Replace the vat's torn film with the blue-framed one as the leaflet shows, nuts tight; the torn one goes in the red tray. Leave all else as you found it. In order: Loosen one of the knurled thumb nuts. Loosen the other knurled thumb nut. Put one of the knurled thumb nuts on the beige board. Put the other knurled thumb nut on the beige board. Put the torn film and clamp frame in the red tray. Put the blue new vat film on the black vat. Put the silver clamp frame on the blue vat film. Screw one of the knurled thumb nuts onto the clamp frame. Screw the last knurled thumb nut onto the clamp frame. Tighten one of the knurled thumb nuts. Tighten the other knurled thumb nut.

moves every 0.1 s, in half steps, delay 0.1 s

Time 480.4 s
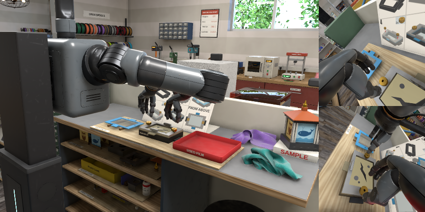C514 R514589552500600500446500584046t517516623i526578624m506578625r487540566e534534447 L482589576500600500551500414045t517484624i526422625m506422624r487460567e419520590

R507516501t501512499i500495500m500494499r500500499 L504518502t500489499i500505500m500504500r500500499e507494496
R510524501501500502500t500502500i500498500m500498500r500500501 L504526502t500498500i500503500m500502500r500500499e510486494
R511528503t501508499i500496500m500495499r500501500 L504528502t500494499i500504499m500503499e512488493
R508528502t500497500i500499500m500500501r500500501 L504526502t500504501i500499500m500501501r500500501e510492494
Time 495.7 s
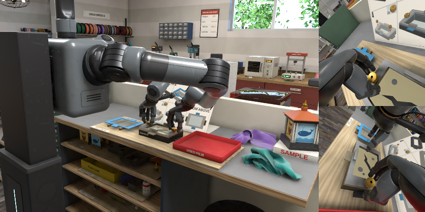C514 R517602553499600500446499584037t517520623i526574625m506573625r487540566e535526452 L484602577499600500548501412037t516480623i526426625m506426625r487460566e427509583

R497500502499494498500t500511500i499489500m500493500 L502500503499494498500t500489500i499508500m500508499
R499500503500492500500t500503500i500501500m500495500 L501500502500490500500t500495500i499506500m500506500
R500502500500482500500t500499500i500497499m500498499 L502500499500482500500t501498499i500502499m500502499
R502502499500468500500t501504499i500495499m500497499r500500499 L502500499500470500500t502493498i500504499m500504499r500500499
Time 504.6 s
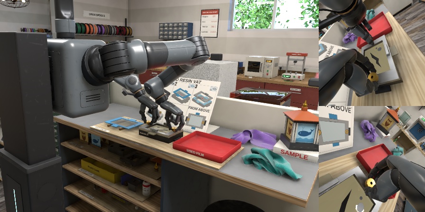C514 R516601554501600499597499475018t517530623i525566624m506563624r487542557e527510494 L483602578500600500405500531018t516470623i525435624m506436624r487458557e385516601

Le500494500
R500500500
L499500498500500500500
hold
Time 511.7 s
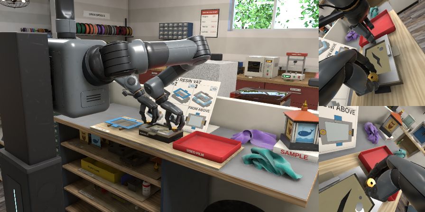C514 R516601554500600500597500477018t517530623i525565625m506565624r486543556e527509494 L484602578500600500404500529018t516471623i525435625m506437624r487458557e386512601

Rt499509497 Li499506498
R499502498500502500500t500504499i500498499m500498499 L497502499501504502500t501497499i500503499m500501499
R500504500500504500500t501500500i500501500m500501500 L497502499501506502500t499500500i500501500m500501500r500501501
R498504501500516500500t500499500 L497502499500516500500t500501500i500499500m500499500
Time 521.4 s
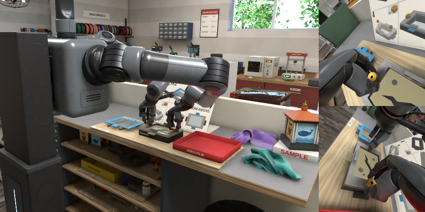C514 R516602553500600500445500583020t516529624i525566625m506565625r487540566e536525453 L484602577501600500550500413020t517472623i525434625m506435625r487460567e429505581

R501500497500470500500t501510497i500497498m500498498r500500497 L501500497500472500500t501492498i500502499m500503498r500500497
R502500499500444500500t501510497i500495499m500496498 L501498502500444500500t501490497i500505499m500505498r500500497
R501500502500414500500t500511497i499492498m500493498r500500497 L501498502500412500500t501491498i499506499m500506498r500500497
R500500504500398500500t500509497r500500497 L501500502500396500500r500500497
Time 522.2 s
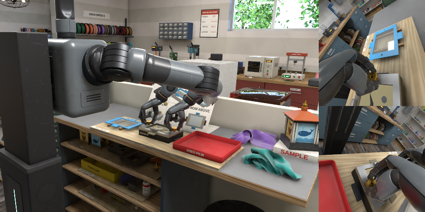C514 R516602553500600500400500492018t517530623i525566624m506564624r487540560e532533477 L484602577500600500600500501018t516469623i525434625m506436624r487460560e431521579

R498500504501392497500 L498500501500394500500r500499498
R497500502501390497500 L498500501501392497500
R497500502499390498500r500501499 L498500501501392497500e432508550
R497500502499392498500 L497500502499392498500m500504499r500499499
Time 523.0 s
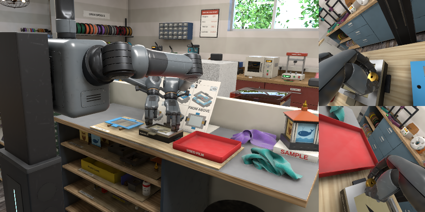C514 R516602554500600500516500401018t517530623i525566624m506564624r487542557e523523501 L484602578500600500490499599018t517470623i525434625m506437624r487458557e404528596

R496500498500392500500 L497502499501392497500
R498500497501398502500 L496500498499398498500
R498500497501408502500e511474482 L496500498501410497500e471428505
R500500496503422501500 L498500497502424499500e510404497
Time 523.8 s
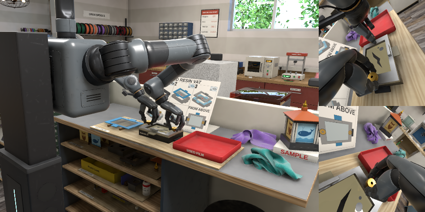C514 R516601554501600499597499478018t517530623i525566624m506564624r487542557e527508494 L483602578500600500404500529018t517470623i525434625m506437624r487458557e387509600

R499498498t499509498i500495499m500497499r500501499
L499498498
R499494498t499511497i500494499m500496499r500501500 L499494498
R499490498 L497490499
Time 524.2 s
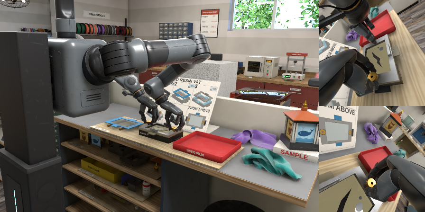C514 R516601554501600499597499477018t516530623i525566624m506564624r486543556e527508494 L483602578500600500404500529018t517470622i525434625m506437624r487458557e387509600

R499488498m500495498 L497488499
R499488498t501511497 L499488498
R499490498 L499488498
R500494500 Lt500491498i500507498r500499500
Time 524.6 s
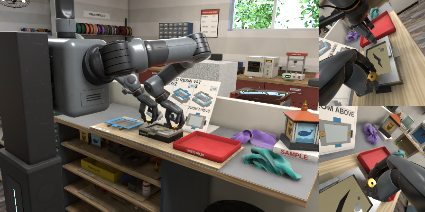C514 R516599554501600500597499477018t515530623i525566625m506565624r486543557e527507493 L483600578500600500404500529018t517470622i525434625m506436624r487458557e387508600

hold
hold
hold
hold
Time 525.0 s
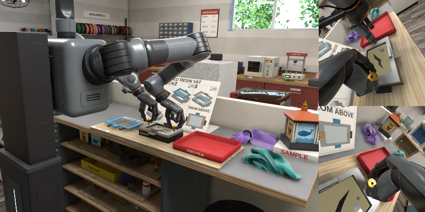C514 R516598554501600500597499477018t515530623i525566625m506565624r486543557e527507493 L483599578500600500404500529018t516470623i525434625m506437624r486457557e387507600

hold
hold
R501500502
Rt503511497
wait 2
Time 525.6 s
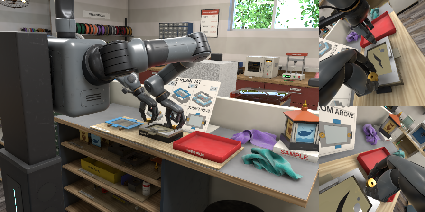C514 R516598554501600500597499477018t516530623i525566625m506564624r486543557e527507493 L483599578500600500404500529018t516470623i525434625m506437624r486457557e387507600

R493490492 L494490494
R487482485500504500500 L489482485
R475484468500510500500 L475486468
R463492452500516500500 L463494452
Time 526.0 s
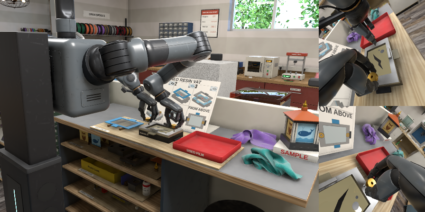C514 R514597552500600500597499476018t517530623i525566625m506564624r486543557e527506492 L482597576500600500404500529018t516470623i525434625m506437624r486457557e386505600

R456496442500520500500 L457498444
R454500439498520501500 L455498441
R455504441498520501500 L457504440500502500500e535428473
R460510447498520501500 L460512447
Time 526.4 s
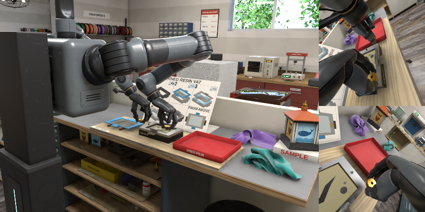C514 R505596541500600500593500463018t517530623i525566625m506564624r486543557e528506491 L473596565500600500404500529018t516470623i525434625m506437624r486457557e386495598

R476528465 L473528469
R488546484500504500500 L488544486
R496550498 L496550498e538520499
R497546502 L498546501e527530503
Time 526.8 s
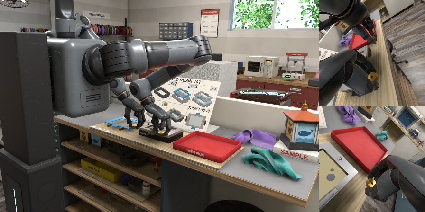C514 R499603532500600500589500454018t517530623i525566625m506564624r486543557e528512492 L467604557500600500405500530018t516470623i525434625m506437624r486457557e399488593

R498536501 L500534500e515528506
R499524498 L499524498e508522507
R499518498 L499518498e506518506
R500516500 L499516498e503516505
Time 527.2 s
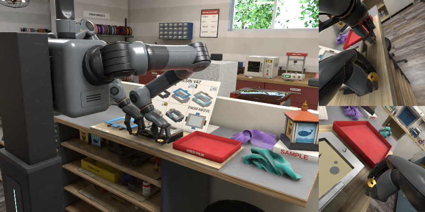C514 R499610533500600500589500454018t517530623i525566625m506564624r486543557e527515494 L467611557500600500405500530018t516470623i525434625m506437624r486457557e401492594

R500510500 L500510500e501510502
Le500502500
hold
hold
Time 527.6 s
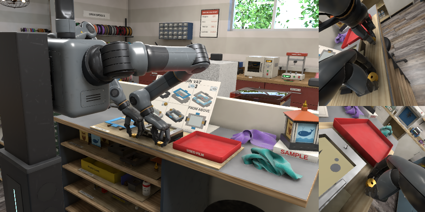C514 R499612533500600500589500454018t517530623i525566625m506564624r486543557e527517494 L467613557500600500405500530018t516470623i525435624m506437624r486457557e401495594

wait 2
R500502500t500505499i500497499m500497499 Lt501495499i500503499m500502499
Rt500499500i500499500m500499500 Lt500501500i500501500m500501500
Ri500501500m500501500 Li500499500m500499500
Rt500499500i500502500m500502500 Lt500501500i500498500m500498500
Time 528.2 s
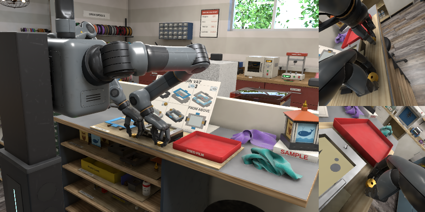C514 R499612533500600500589500455020t516528623i525566625m506564624r486543557e527517494 L467613557500600500405500530020t516472623i525434624m506437624r486457557e401494594

Rt500499500i500503500m500503500 Lt500502500i500497500m500497500
Rt500498500i500504500m500503500 Lt500503500i500497500m500497500
Rt500490500i501511500m500508500r500499504 Lt500510500i501490500m500490500r500501504
Rt501487500i501513500m500509500r500499505 Lt500513500i501488500m500490500r500501505
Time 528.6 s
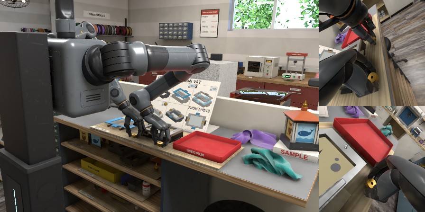C514 R499612533500600500589500455024t516527623i525568624m506568624r486543557e527517494 L467613557500600500405500530025t516474623i525431624m506433624r486457557e401494594

Rt501487500i501513500r500499505 Lt501512500i501489500r500501505
Rt500494500i501509500r500499505 Lt500504500i501493500r500501505
Rt499500500r500499504 Lt500499500i500498500r500501504
Rt500503500r500499504 Li500502500r500501504
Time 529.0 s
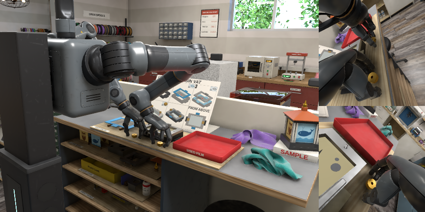C514 R499612533500600500589500455048t517515623i527581624m506576624r487541564e527517494 L467613557500600500405500530047t517485623i527419624m506424624r487459564e401494594

R502490499i500501501 L500498500i500504500e498500501
R502470499i500500501 L500494500i500502500e494498501
R502448503i500496500 L500488500t500498500m500501500e491494500
R505432509500502500500i500495500 L500484500t501493500i500502500m500503500r500500498e488492500
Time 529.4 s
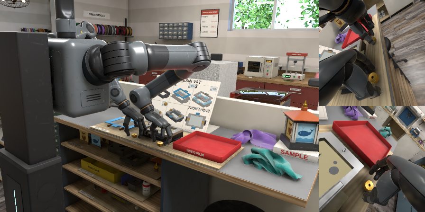C514 R499608533500600500589500455045t517517623i527582625m506576624r487541566e528515493 L467612557500600500405500530044t517483623i526422624m506424624r487460567e401494594

R510438513500520500500i500495500 L500482500t500499500i500501500m500501500r500501500e488490500
R514460520498550501500t500504500i500499500m500498500 L499480498t500502500i500502500m500499500r500500501e488488500
R520480528497572499500t500500501i500498500m500501500 L502476499r500500501e486486499
R526492534497580499500t500499500i500499500m500501500 L501474502e483484498
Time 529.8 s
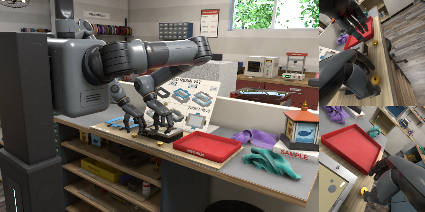C514 R502596537500600500569500428041t517519624i526578625m506575624r487541566e528511492 L467607557500600500405500530042t517482623i526424624m506424624r487460567e397491594

R528494533499580498500e493512516 L501474502e485482497
R528492533499580498500e491504517 L503472498e488480495
R527492535500580500500e494514510 L507474496502500499500e496480493
R529494534500580500500e497522506 L510476497503500498500
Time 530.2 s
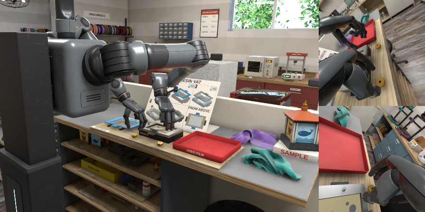C514 R508595544500600499521499402043t517517623i526576625m506577624r487541566e527513495 L467602557500600500405500530043t517483623i526424624m506424624r487460567e395488594

R529494534500580500500 L516480496505502497500
R527494535502580499500 L520486495509506495500
R522496536502580499500 L524492493512508493500
R516496537500580500500 L528494493514510492500
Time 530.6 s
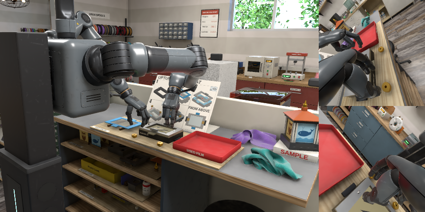C514 R514594551500600500460500408043t517517623i526576625m506577624r487541566e526519496 L471598556504600505405502533043t517483623i526424624m506424624r487460567e398483591

R509500536499580498500 L533494493514510492500e538488481
R504504539499580498500 L533496493514508492500e537490479
R497504543500580500500 L530498492511508491500e537490477
R494506542502580499500 L528498493511508491500e535492476
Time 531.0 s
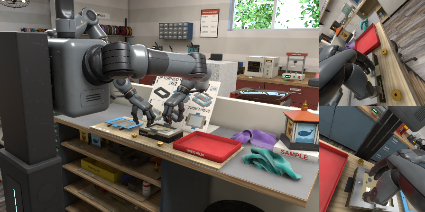C514 R516594560500600499414499449043t517517623i526576625m506577624r487541566e526524495 L479597555510598515408503539043t517483623i526424624m506424624r487460567e407480586

R493506541502580499500 L528496493512508493500e533492477
R491504542500580500500e515518466 L524498493510506494500e529492479
R490506543500580500500 L522498494509506495500
R492506543502580499500 L519498496509506495500
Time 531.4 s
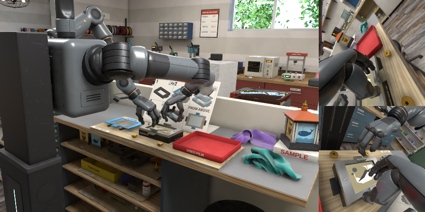C514 R514595569500600499400500509043t517517623i526576625m506577624r487541566e529528490 L485596553516596522411505545043t517483623i526424624m506424624r487460567e414478581

R491504542502578499500 L516498496507504496500
R491506537502572499500 L512498498504504495500
R492504530502558499500 L510498497504502495500
R494502522501540497500 L508500498503502498500
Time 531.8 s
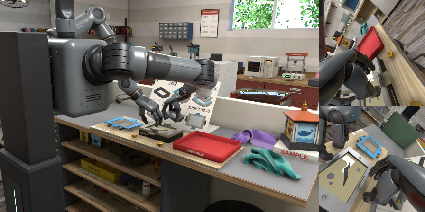C514 R513596578499600499421500561043t517517623i526576625m506577624r487541566e531528483 L488596553520594526412505548043t517483623i526424624m506424624r487460567e417477578

R496500514502524499500
R496502505502510499500
R497502499 L500500500
hold
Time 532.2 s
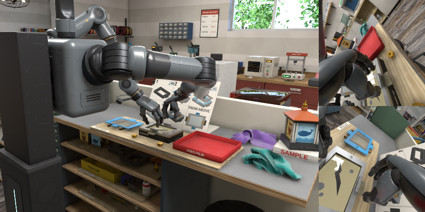C514 R512597581500600500432500573043t517517623i526576625m506577624r487541566e532526482 L489596553521594527413505549043t517483623i526424624m506424624r487460567e419477576

hold
hold
hold
L501500502
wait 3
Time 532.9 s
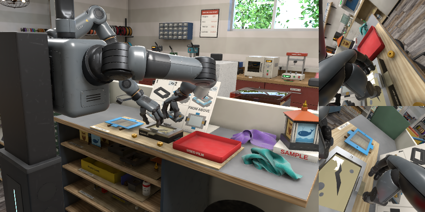C514 R512597581500600500432500573043t517517623i526576625m506577624r487541566e532526482 L489596553521594527413505549043t517483623i526424624m506424624r487460567e419477577

Rt500499500i500501500m500499500
Rt500493501i501508501m500491497
Rt500484501i501515501m500475480
Rt500477500i502524500m500469461
Rt501481499i502521498m500480462
Rt500486497m500492476
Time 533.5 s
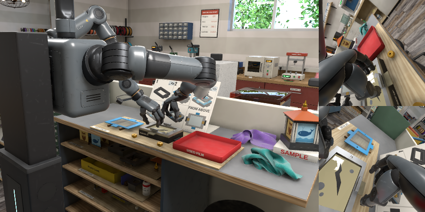C514 R512597581500600500432500573054t517502625i528593626m506551603r487541566e532526482 L489596553521594527413505549043t517483623i526424624m506424624r487460567e419477577

Rt500493498m500499488
Rm500500493
Rm500500496
hold
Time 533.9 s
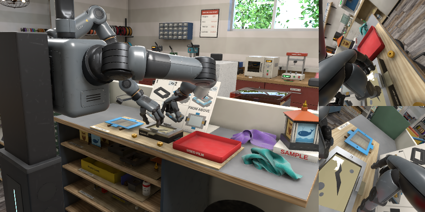C514 R512597581500600500432500573070t517488622i529605624m506544577r487541566e532526482 L489596553521594527413505549043t517483623i526424624m506424624r487460567e419477577

Lt500503501i500496501m500504498
Lt500511502i501486502m500519488
Lt500519501i502480501m500527472
Lt500521499i502477498m500526460
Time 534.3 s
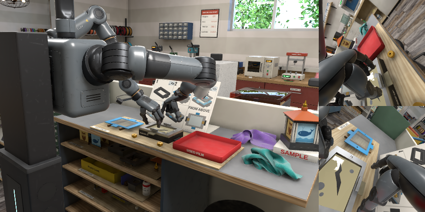C514 R512597581500600500432500573071t517487622i529605624m506544575r487541566e532526482 L489596553521594527413505549051t517494625i527410626m506443611r487460567e419477577

Lt501516498m500513466
Lt500512497m500505483
Li500497499m500502494
Lm500500496
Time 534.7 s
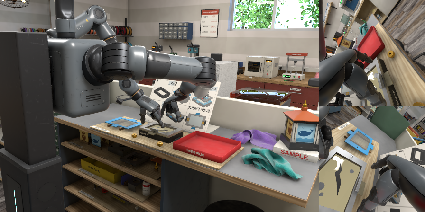C514 R512597581500600500432500573071t517487622i529605624m506544575r487541566e532526482 L489596553521594527413505549068t517511623i529396624m506457578r487460567e419477577

hold
hold
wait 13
R500504500t500504501i499495501 L499504498t500488502i499510502
R500510500t500510501i499490501 L499510498t500483501i498515502
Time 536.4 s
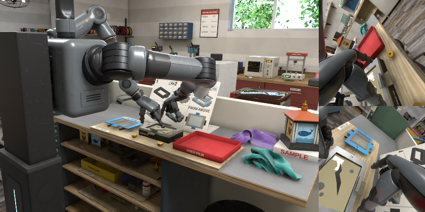C514 R512597581500600500432500573070t517487622i529605624m506544575r487541566e532527482 L489596553521594527413505549071t517513622i529395624m506456575r487460567e419478577

R500516500t500510501i499488501 L500516500t500483497i498515499
R500520500500502500500t500511500i499488496 L500520500t500487490i499511494
R500522500t500511495i499488491 L499524498502502499500t500489486i499510487
R500522500t500513488i499488486 L499524498t500497493i500506490
